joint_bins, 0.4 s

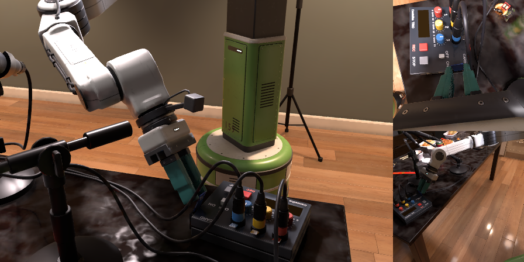R joints -30 72 -93 61 -91 44 -43, 533 654 72, -19 56 -80, 80 56 20, 23. Torso joints 389. Camera 796 1132 436, -45 -79 -42, -87 49 0

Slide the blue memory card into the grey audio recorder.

142 106 140 131 144 113 98 0 128
